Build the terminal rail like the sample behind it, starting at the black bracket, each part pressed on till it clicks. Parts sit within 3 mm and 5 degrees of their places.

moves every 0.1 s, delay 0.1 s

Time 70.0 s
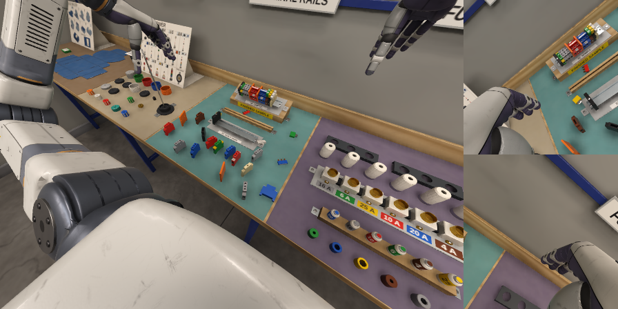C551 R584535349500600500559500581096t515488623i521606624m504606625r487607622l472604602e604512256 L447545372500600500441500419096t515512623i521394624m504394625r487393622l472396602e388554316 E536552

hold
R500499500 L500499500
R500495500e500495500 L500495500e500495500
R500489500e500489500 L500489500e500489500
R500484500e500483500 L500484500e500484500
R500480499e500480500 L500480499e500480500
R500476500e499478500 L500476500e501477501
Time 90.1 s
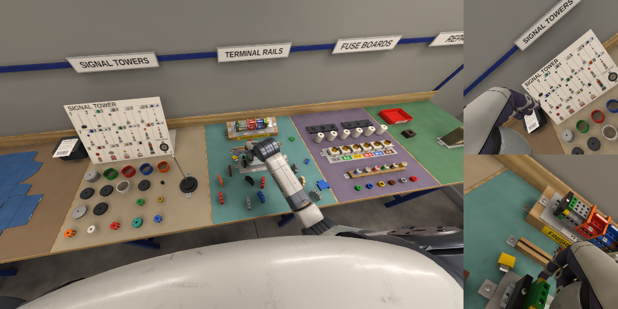C554 R522658358493600499485500599029t515516624i515576625m506545563r490543556l478541551e570630266 L364544295500600500514500401096t515512623i521394624m504394625r487393622l472396602e361553213 E491554

hold
hold
R499503499501499500500
R498507499
R498508499
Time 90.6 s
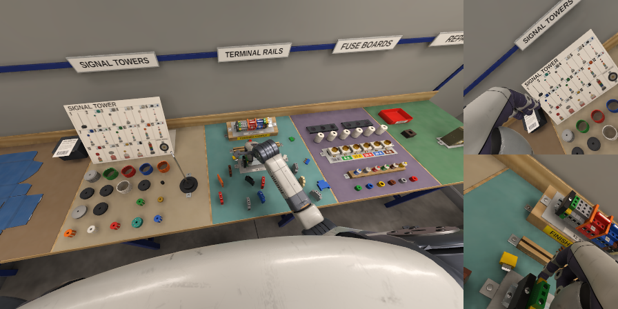C554 R521660358493600500484499599029t515516624i515576625m506545563r490543556l478541551e571631265 L364544295500600500514500401096t515512623i521394624m504394625r487393622l472396602e361553213 E491554

R498507500501500500500
hold
hold
R500500500
hold
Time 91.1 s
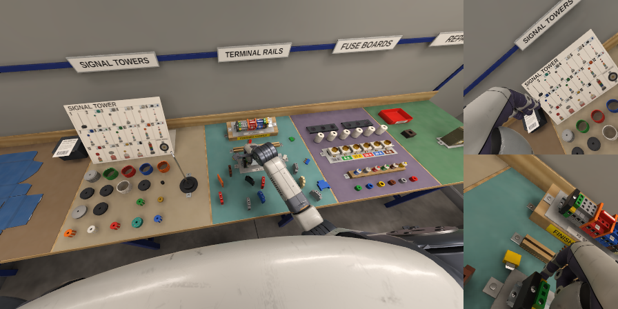C554 R521661358493600501484498599029t515516624i515576625m506545563r490543556l478541551e570631265 L364544295500600500514500401096t515512623i521394624m504394625r487393622l472396602e361553213 E491554

Rt500509499i501491499
Rt500503500i500497500
Rt500499500i500501500
Rt500497500i500503500
Rt500495500i500505500
Rt500493500i500506500m500499505r500498504l500500503
Rt500496500m500500506r500499503l500499503
Ri500502500m500500506r500498506l501498506
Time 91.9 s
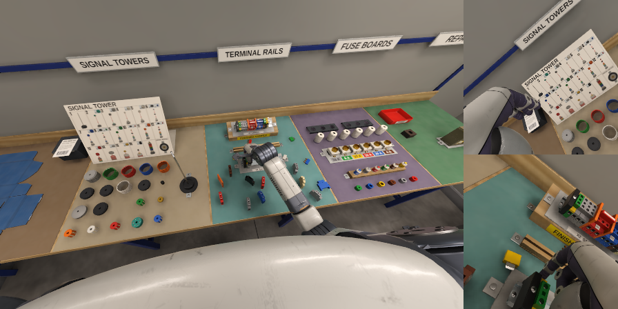C554 R521661358493600501484498599039t515510624i515583626m506544566r490542558l478541553e570631265 L364544295500600500514500401096t515512623i521394624m504394625r487393622l472396602e361553213 E491554

R500499500m500500506r500500504
R500492500m500499505r500500504l500500503
R500484502r500500502l500500502
R499478508501500503500m500500502r500500502
R499478514502500507500m500500501
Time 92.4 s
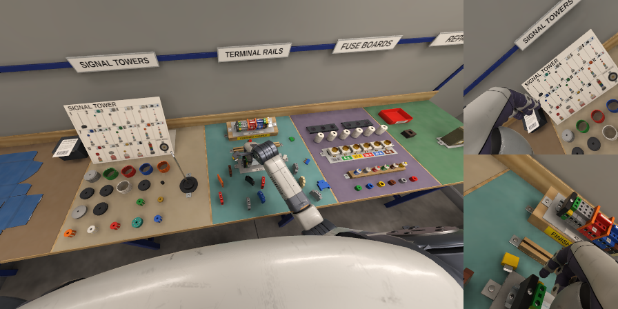C554 R520657359493600501484498599040t515509624i515584626m506543573r490541564l478539558e570630267 L364544295500600500514500401096t515512623i521394624m504394625r487393622l472396602e361553213 E491554

R498485518503500508500r500500502l500500501
R498495518503500508500r500499501
R499503512502500506500r500499501
R500507506
R500508501501500501500
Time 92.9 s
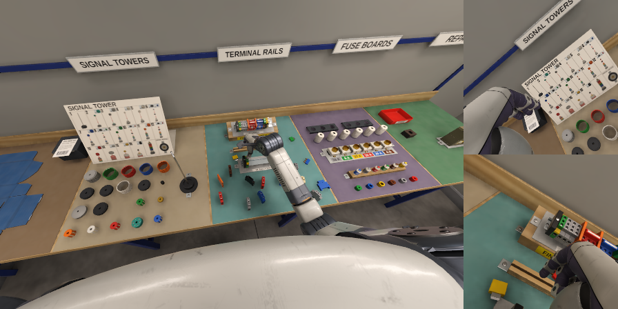C554 R519652367480598505485492599040t515509624i515584626m506544574r490540566l478539559e570629270 L364544295500600500514500401096t515512623i521394624m504394625r487393622l472396602e361553213 E491554

R499508500
R500510500
R500514500
R500517500t500502501
R500519500
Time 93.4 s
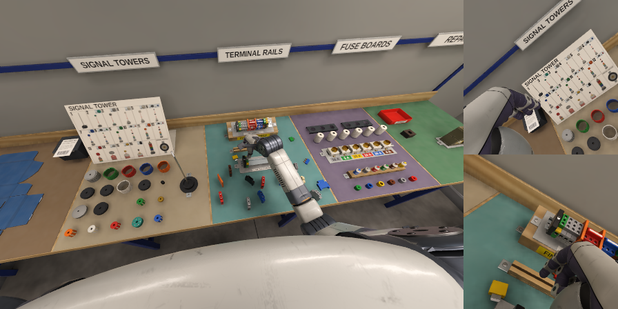C554 R519654368480598506485491598041t515508624i515584626m506544574r490540566l478539559e570630271 L364544296500600500514500401096t515512623i521394624m504394625r487393622l472396602e361553215 E491554

R500519499t500503501
hold
Rt500503501
hold
R500517499
R500509499
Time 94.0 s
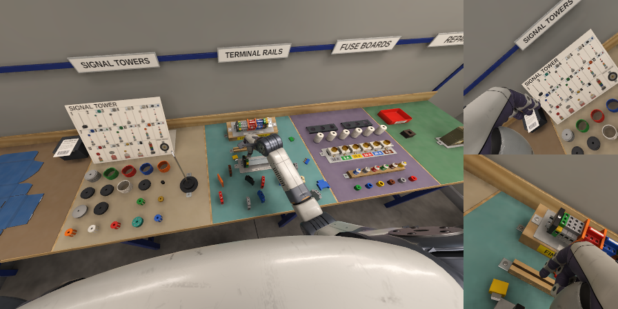C554 R519654368480598504484493599039t515510624i515584626m506544574r490540566l478539559e570629272 L364544296500600500514500401096t515512623i521394624m504394625r487393622l472396602e361553215 E491554

R501500499
R509492498502502500500
R520486495501503499500
R539485489500505498500t500499500
R556489484499506497500
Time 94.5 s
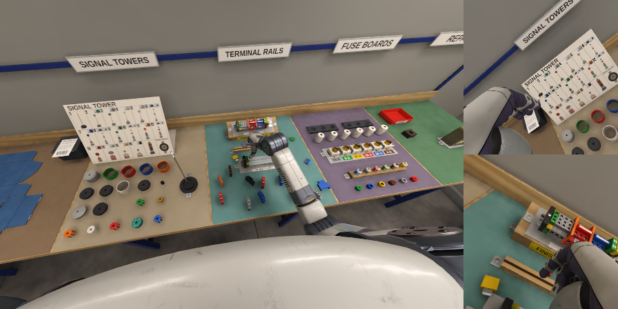C554 R532649364483598505490493599038t515511625i515584626m506544574r490540566l478539559e575629267 L364544295501600500514500401096t515512623i521394624m504394625r487393622l472396602e361553214 E491554

R566494483498507496500t500498499
R566499483498506496500
R566502483498506497500
R565504483497506497500
R562507484497507497500
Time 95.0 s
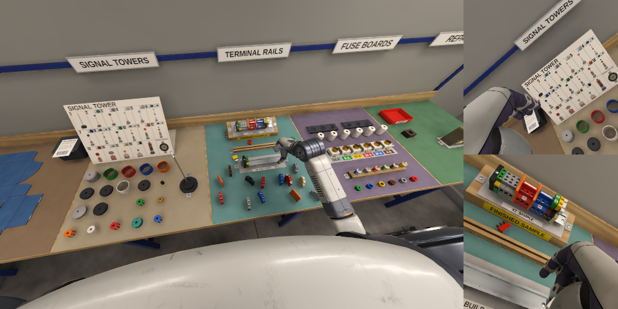C554 R563649355489599503500497600039t515510624i515584626m506544574r490540566l478539559e594625254 L364544295500600500514500401096t515512623i521394624m504394625r487393622l472396602e361553213 E491554

R558511485497507496500
R542516489498505497500
R523519494499503498500
R509513498
hold
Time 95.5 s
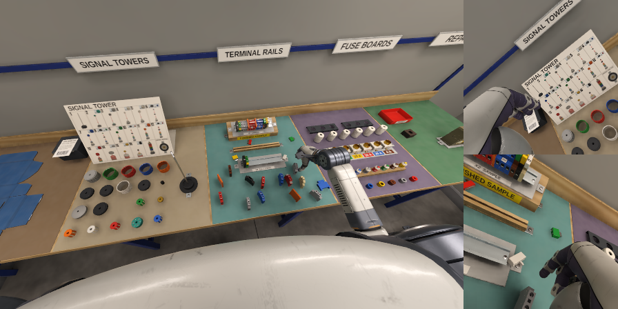C554 R583656350493600501508500600040t515509624i515584626m506544574r490540566l478539559e601621245 L364544295500600500514500401096t515512623i521394624m504394625r487393622l472396602e361553213 E491554

R500500500
hold
R500502500
R499513501499501500500
R499523501
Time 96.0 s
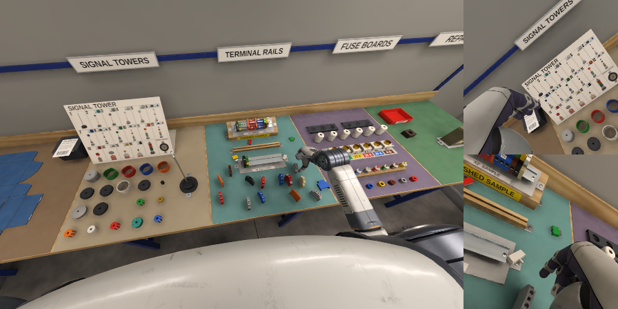C554 R582660350493600500509501600040t515509624i515584626m506544574r490540566l478539559e600622245 L364544295500600500514500401096t515512623i521394624m504394625r487393622l472396602e361553214 E491554

R499523501500501500500
R500517500
R500508500
R500503500
hold
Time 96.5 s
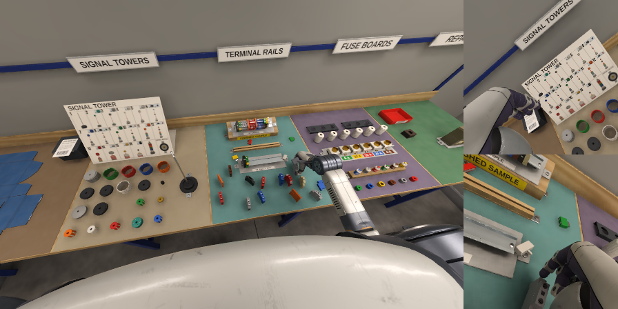C554 R582666350493600500509500600040t515509624i515584626m506544574r490540566l478539559e598623245 L364544295500600500514500401096t515512623i521394624m504394625r487393622l472396602e361553213 E491554

hold
Rt500506500i500496500
hold
Ri500495500
Rt500504500i500495500
Ri500495500
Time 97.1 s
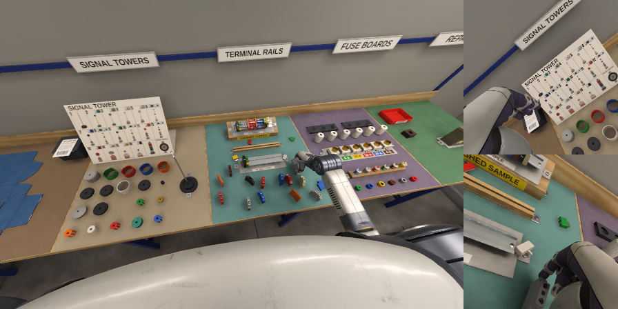C554 R582666350493600500509500600031t515515624i515578626m506544574r490540566l478539559e598623245 L364544295500600500514500401096t515512623i521394624m504394625r487393622l472396602e361553213 E491554

Rt500499500i500499500
Rt501503500i501496499m500500499r500500499
Rt501508499i501492499m500500497r500500497l501500498
Rt501512499i501489499
Ri501490499m500500497r500500497l501501497
R500498500t500512498i501488498m500500497r500500497
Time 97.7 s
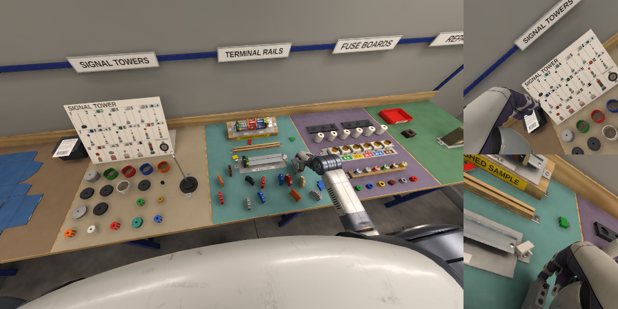C554 R582666350493600500509500600029t515516624i515577626m506544571r490540563l479540557e598623245 L364544295500600500514500401096t515512623i521394624m504394625r487393622l472396602e361553213 E491554

R500491500m500500497r500500497l501500498
R497481501m500500497r500500497l500500498
R485470503500497500500m500500497r500500497l500500498
R469463505500495500500
R452467508500493500500m500500497r500501498l500501498
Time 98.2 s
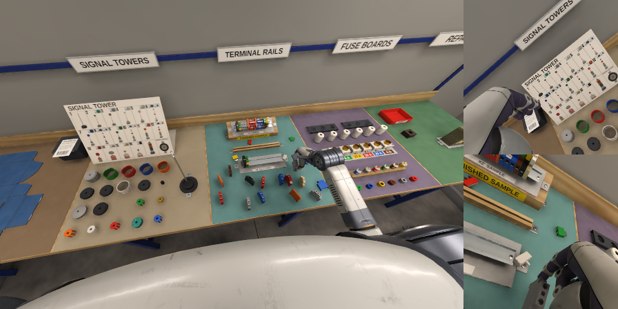C554 R576654352493600500506500600029t515516624i515576625m506544566r490540559l479540554e598623249 L364544295500600500514500401096t515512623i521394624m504394625r487393622l472396602e361553214 E491554

R441475510500493500500
R435483512500492500500
R432488512500492500500m500501498r499501499l500501498
R433495511499492500500
R435502510500492501500
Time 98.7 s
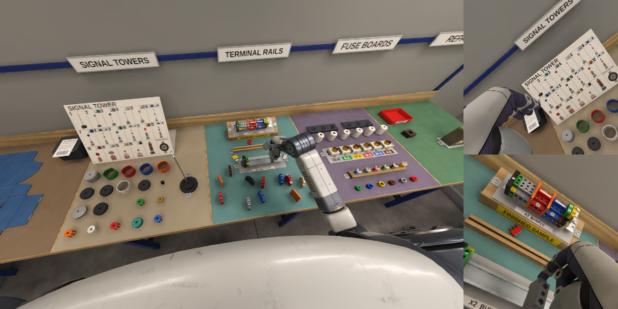C554 R542646357494600499492501600029t515516624i515576625m506545563r490542557l478542551e584627265 L364544295500600500514500401096t515512623i521394624m504394625r487393622l472396602e361553213 E491554

R448516507500493501500t502513499r500501499
R465529503500496500500
R482530500500498500500
R493523499
R498512499
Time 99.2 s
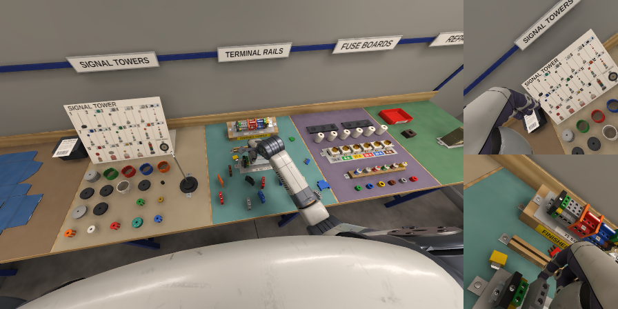C554 R525658359493600498484501599029t516516625i515576625m506545563r490542556l478542551e574629268 L364544295500600500514500401096t515512623i521394624m504394625r487393622l472396602e361553213 E491554

R499504500t500512498r500501500
hold
hold
R500503500500499500500
R499507499
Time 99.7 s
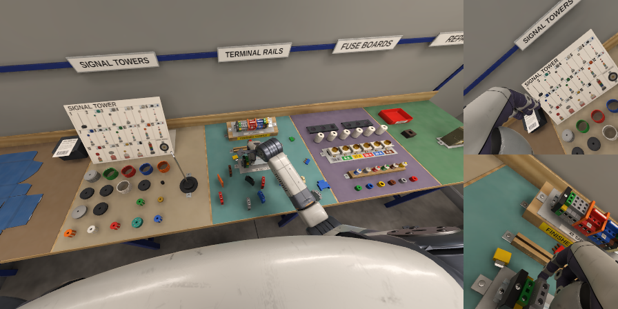C554 R525659359493600498484501599029t515516624i515576625m506545563r490543556l478542551e574629267 L364544295500600500514500401096t515512623i521394624m504394625r487393622l472396602e361553213 E491554

R499508499499499500500
R498506500
R498503500
hold
R500500500
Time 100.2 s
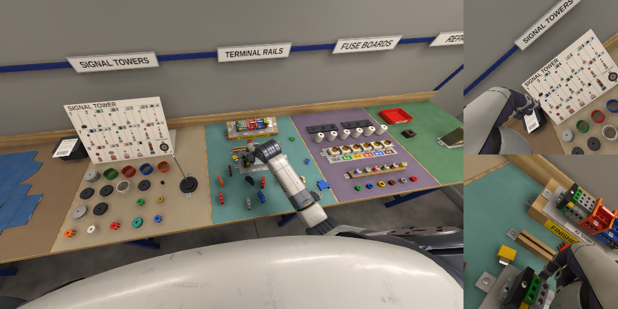C554 R524661359493600497483501599029t515516624i515576625m506545563r490543556l478542551e574630267 L364544295500600500514500401096t515512623i521394624m504394625r487393622l472396602e361553213 E491554

hold
Rt500509499i501491499
Rt500503500i500497500
Rt500499500i500501500
Rt500497500i500503500
Rt500495500i500505500
Rt500494500i500507500m500499505r500498503l500498504
Rt500496500i500504500m500498507r500499503l500499503
Rm500499508r500498506l501498506
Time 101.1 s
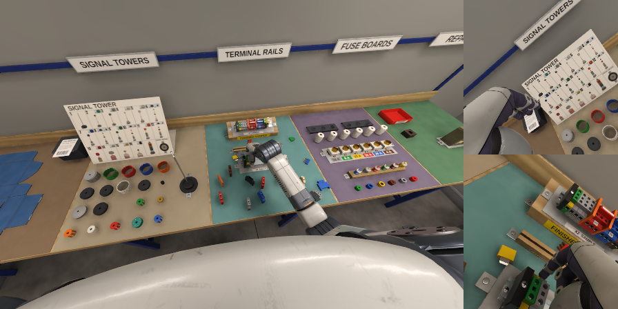C554 R524661359493600497483501599039t515510625i515583625m506544566r490542558l478541553e574630267 L364544295500600500514500401096t515512623i521394624m504394625r487393622l472396602e361553213 E491554

R500499500m500500506l500500503
R500492500m500501504r500500502l500500503
R500484502501500501500r500500502l500500502
R499478508502500504500m500500501r500499503
R498477515504501507500t500501500m500500501
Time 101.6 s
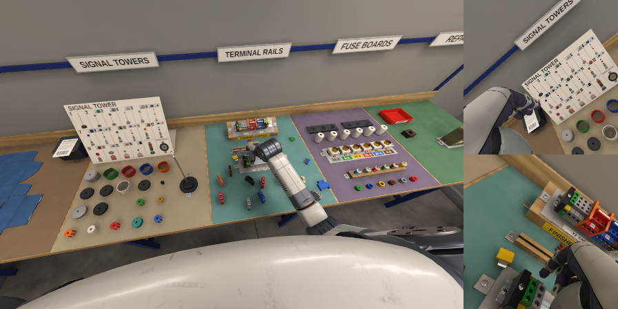C554 R524657360492600498483500599040t515509624i515584625m506544573r490541563l478540558e574629269 L364544295500600500514500401096t515512623i521394624m504394625r487393622l472396602e361553213 E491554

R498485518505501507500r500500502l501500501
R498495518504501507500
R498503512503500506500
R499507506l500499501
R500509501501500501500
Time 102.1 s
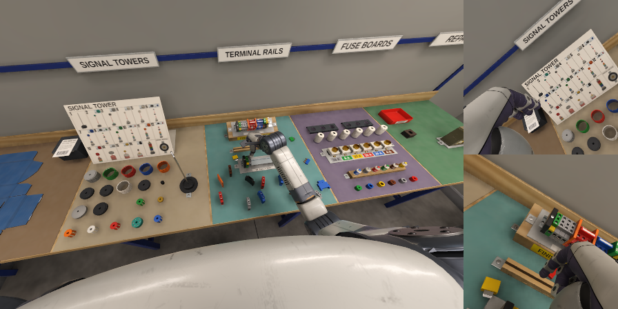C554 R522652368480598505484492598039t515510624i515584625m506544574r490540566l479540559e573629270 L364544295500600500514500401096t515512623i521394624m504394625r487393622l472396602e361553213 E491554

R500508500
R500510500
R500514500t499500500
R500517499
R500519499
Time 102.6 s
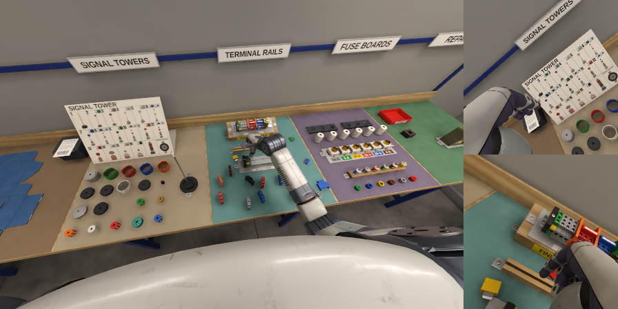C554 R522654369480598506484491598040t516509624i515584625m506544574r490540566l479539560e573629272 L364544296500600500514500401096t515512623i521394624m504394625r487393622l472396602e361553214 E491554

hold
Rt498501501
R499518499
Rt497501501
R499516499
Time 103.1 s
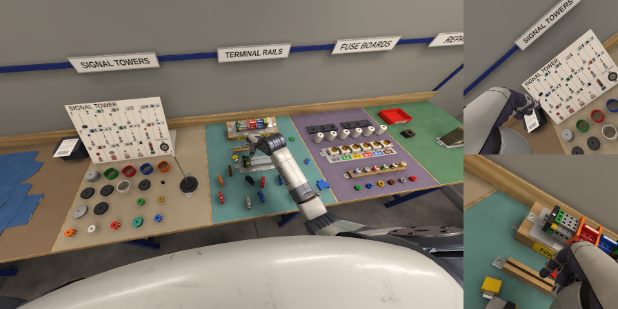C554 R522655369480598504484492598040t516509624i515584625m506544574r490540566l479539560e573629272 L364544296500600500514500401096t515512623i521394624m504394625r487393622l472396602e361553215 E491554

R500509499
R500500498
R500492491502501499500t497500500
R499485480501502499500
R498485460500502498500t500499500
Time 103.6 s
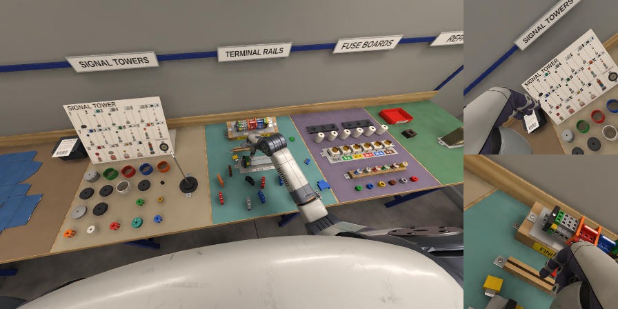C554 R522651364481598504485493599039t513510625i515584625m506544574r490540566l479539560e574629267 L364544295500600500514500401096t515512623i521394624m504394625r487393622l472396602e361553213 E491554

R498489443499502496500t502499500
R498495436498502496500
R497499434498503496500
R497502434498503496500
R497504433497502496500
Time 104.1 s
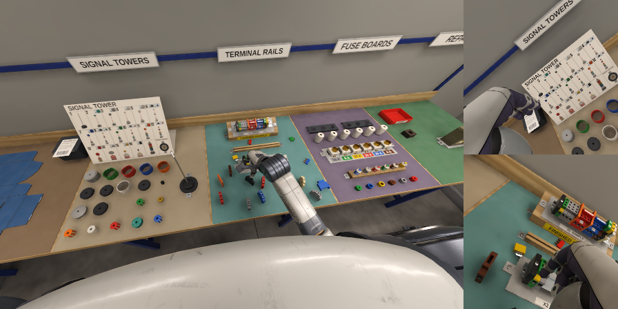C554 R521649328488599503490496599040t515509625i515584625m506544574r490540566l479539560e576632243 L364544295500600500514500401096t515512623i521394624m504394625r487393622l472396602e361553213 E491554

R497508436497502496500
R498512442497502497500
R498516460498502498500
R499518477499501498500
R499512491
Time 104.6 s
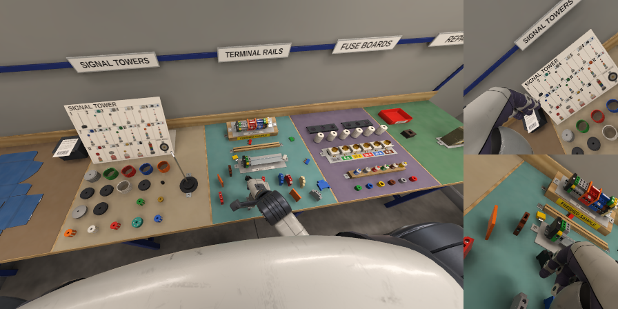C554 R520655307493600500493499600040t515509625i515584625m506544574r490540566l479539560e577627220 L364544295500600500514500401096t515512623i521394624m504394625r487393622l472396602e361553214 E491554

R500505498
hold
hold
R500513500500499500500
R499524501500497500500
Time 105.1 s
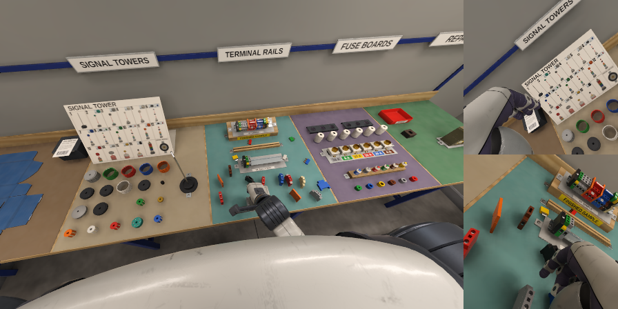C554 R520658306493600500493499600040t515509625i515584625m506544574r490540566l479539560e578627219 L364544295500600500514500401096t515512623i521394624m504394625r487393622l472396602e361553214 E491554

R500524501e508499502
R500517501e506499502
R500509500e502499500
hold
hold
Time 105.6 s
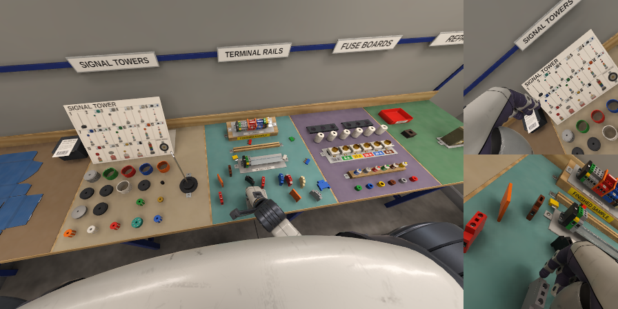C554 R520666306493600500491500600040t515509625i515584625m506544574r490540566l479539560e580626219 L364544295500600500514500401096t515512623i521394624m504394625r487393622l472396602e361553213 E491554

hold
Rt500504500i500495500
hold
Ri500495500
Rt500503500i500495500
Rt500503500i500495500
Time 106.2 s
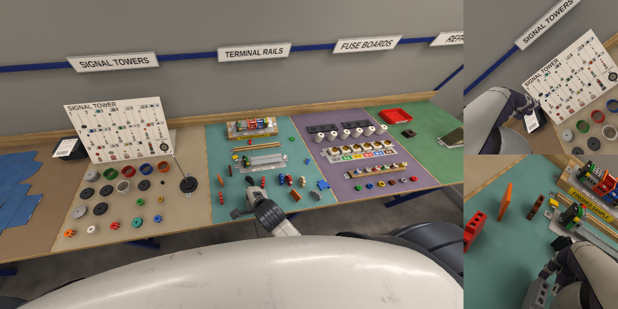C554 R520666306493600500491500600033t515513625i515578625m506544574r490540566l479539560e580626219 L364544295500600500514500401096t515512623i521394624m504394625r487393622l472396602e361553213 E491554

Rt500504500i500495500
Rt500502500i500498500
Rt501506499i501494499m500500498r500500498l500500498
Rt501511498i501489498m500500497r500500497l501500497
Ri501489498m500500497r500500497
Rt501513499i501488498m500500497r500500497l501501497
Rm500500497r500500497
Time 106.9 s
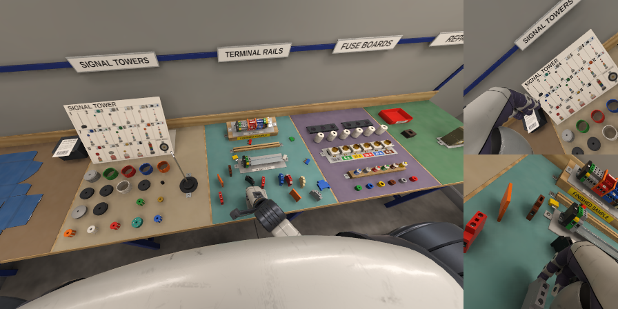C554 R520666306493600500491500600030t515515624i515575625m506544570r490540562l479539556e580626219 L364544295500600500514500401096t515512623i521394624m504394625r487393622l472396602e361553213 E491554

R500499500i501488498m500500497r500500497l500500498
R500492500m500500497r500500497l500500498
R500484501
R502472508m500500497r500501497l500501498
R504464518499499500500
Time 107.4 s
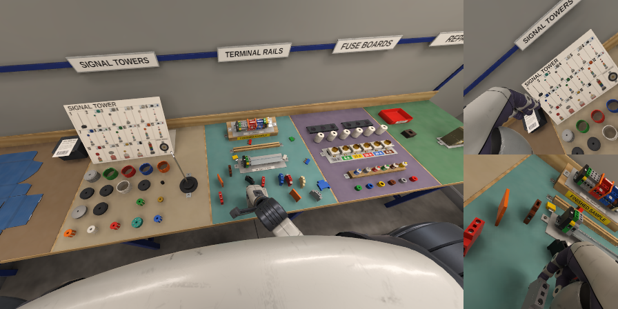C554 R520659307493600500491499600030t515515625i515575625m506544566r490540558l479540553e580627221 L364544295500600500514500401096t515512623i521394624m504394625r487393622l472396602e361553214 E491554

R507463533m500500497l500501498
R510469546500498500500t500512498m500501498r499501499
R511476555
R512483558500499500500
R512489560500499500500r500501499l500501499
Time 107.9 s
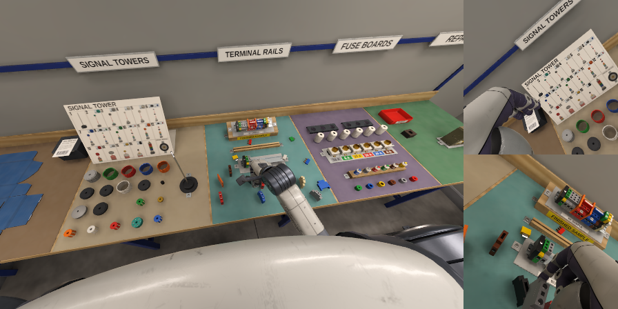C554 R525644331493600499488500599030t515515624i515575625m506545563r490542557l478541551e577632247 L364544295500600500514500401096t515512623i521394624m504394625r487393622l472396602e361553213 E491554

R512495560500498500500
R511504559
R508514555501499500500
R502526536501499500500
R496534514
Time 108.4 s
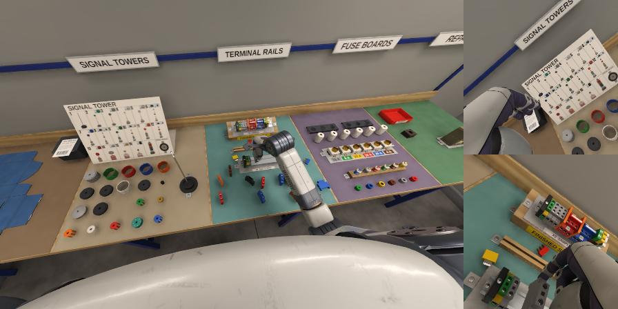C554 R530649359493600498485501599030t515515624i515575625m506545563r490542556l478542551e575629268 L364544295500600500514500401096t515512623i521394624m504394625r487393622l472396602e361553213 E491554

R493531500
R495521497
R497511498
hold
R500501500
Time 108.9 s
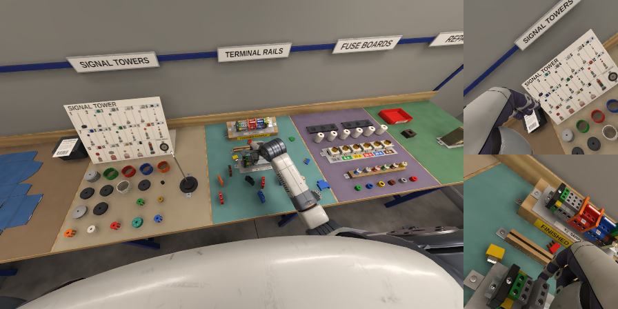C554 R528658360493600499485500599030t515515624i515575625m506545563r490542556l478542551e573630265 L364544295500600500514500401096t515512623i521394624m504394625r487393622l472396602e361553213 E491554

hold
R500501500
R498506500
R497511500
R498509500
hold
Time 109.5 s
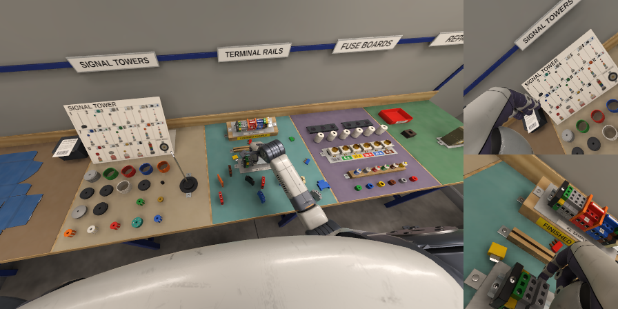C554 R527661360493600499485500599030t515515624i515575625m506545563r490542556l478542551e573630265 L364544295500600500514500401096t515512623i521394624m504394625r487393622l472396602e361553213 E491554

hold
Rt500509499i501491499
Rt500503500i500497500
Rt500499500i500501500
Rt500497500i500503500
Rt500495500i500505500
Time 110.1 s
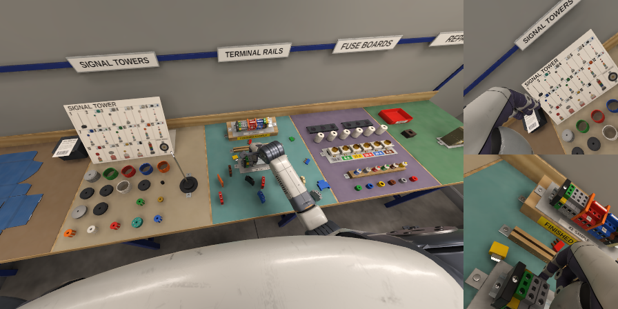C554 R527662360493600499485500599032t515514624i515577625m506545563r490542556l478542551e573630265 L364544295500600500514500401096t515512623i521394624m504394625r487393622l472396602e361553213 E491554

R500500500t500494500i500508500m500499505r500500503l500498504
Rt500497500i500506500m500498507r500499504l500499503
Ri500503500m500499507r500498507l501498505
R500498500m500500506r500500504l501499503
R500492500500500501500r500500504
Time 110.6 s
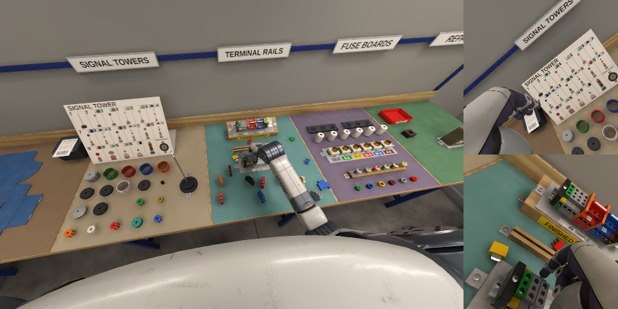C554 R527662360493600499485500599040t515509624i515584625m506543571r490541562l478540555e573630265 L364544295500600500514500401096t515512623i521394624m504394625r487393622l472396602e361553213 E491554

R500484502r500500502l500500502
R499477508502500503500t500501500m500500501r500500502
R498476515503499506500m500500501r500500502l500500502
R497485518504499508500
R498495518504500508500r500499501l501500502
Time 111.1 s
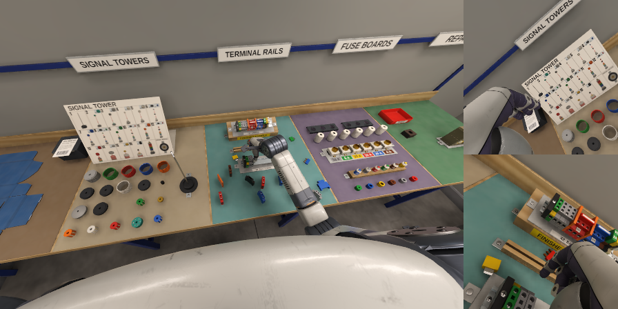C554 R526652365485599503484495599040t515509624i515584625m506543574r490541565l478539558e573629269 L364544295500600500514500401096t515512623i521394624m504394625r487393622l472396602e361553213 E491554

R499503512502500505500
R499507506501500503500
R499508502
R500508500
R500510499
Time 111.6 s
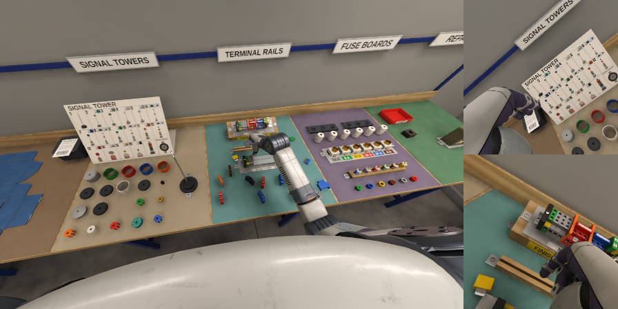C554 R525654369480598505485491599040t515509624i515584626m506543574r490540566l479539560e572629269 L364544295500600500514500401096t515512623i521394624m504394625r487393622l472396602e361553214 E491554

R500514499t501500500
R500517499
R500519500
hold
hold
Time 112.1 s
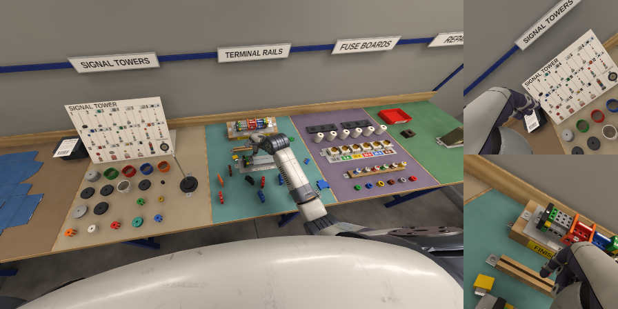C554 R526654370480598505485492599040t515509624i515584625m506543574r490540566l479539560e572629271 L364544296500600500514500401096t515512623i521394624m504394625r487393622l472396602e361553215 E491554

R499509499t500501501
R501500498501499500500
R506492495502498500500t499500501
R515485488502496499500
R531484476501494498500
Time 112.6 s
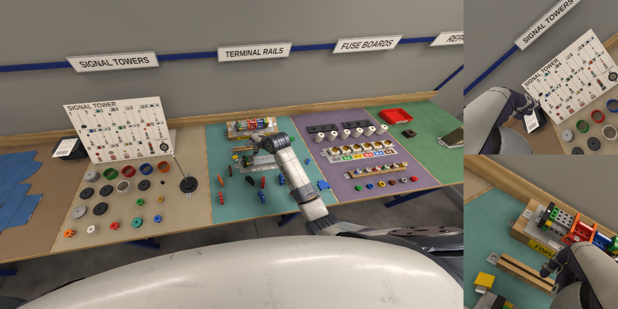C554 R529651366481598504482493598039t515510625i515584626m506543574r490540566l479539560e576628268 L364544295500600500514500401096t515512623i521394624m504394625r487393622l472396602e361553213 E491554

R545488467500492498500
R551493463499491498500
R552495463499491497500
R553498462499491497500
R553499461498491497500
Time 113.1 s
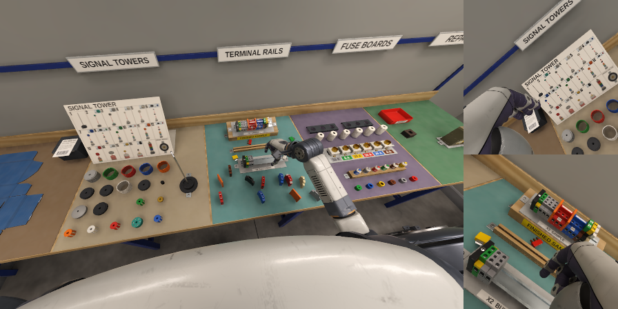C554 R551647349485599501468494595039t515510625i515584626m506543574r490540566l479539560e602621251 L364544295500600500514500401096t515512623i521394624m504394625r487393622l472396602e361553213 E491554

R553500460498492498500
R553502461499492498500
R553505461499491497500e527467456
R552507462499491497500
R549510464499491497500
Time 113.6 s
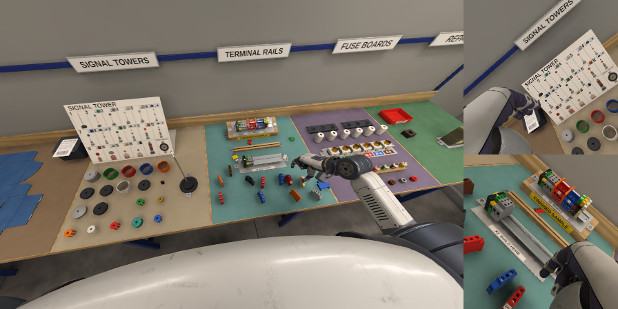C554 R583649326490599497452498588039t515510625i515584626m506543574r490540566l479539560e619604228 L364544295500600500514500401096t515512623i521394624m504394625r487393622l472396602e361553213 E491554

R545513467500491497500
R531516477500493497500
R518518487499496498500
R508513495
hold
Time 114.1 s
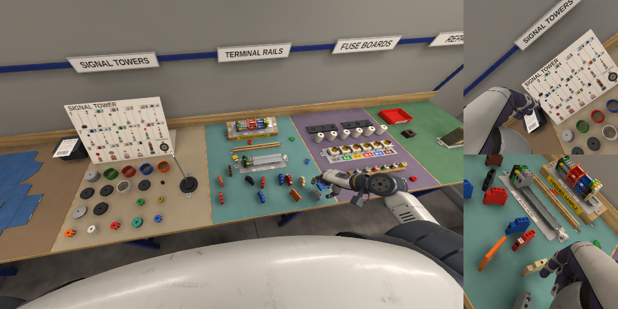C554 R597656315494600496443500582039t515510625i515584626m506543574r490540566l479539560e620598218 L364544295500600500514500401096t515512623i521394624m504394625r487393622l472396602e361553214 E491554

hold
hold
R499512500
R499524500
R500525500
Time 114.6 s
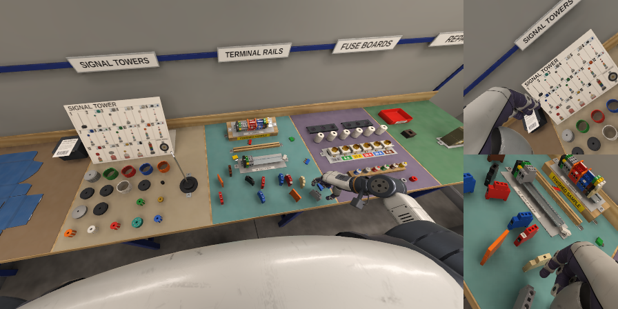C554 R597660315494600496443500582039t515510625i515584626m506543574r490540566l479539560e619599219 L364544295500600500514500401096t515512623i521394624m504394625r487393622l472396602e361553214 E491554

R500518500
R500509500
hold
hold
hold
